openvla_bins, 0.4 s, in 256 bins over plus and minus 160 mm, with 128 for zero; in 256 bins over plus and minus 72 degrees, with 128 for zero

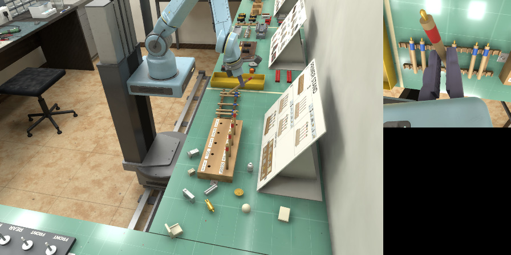R 210 -185 1232, 40 71 58, 7 61 -79, 8. Base. Camera 743, -7 -79 -61

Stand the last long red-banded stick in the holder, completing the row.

125 146 67 130 159 96 0 128 128 128
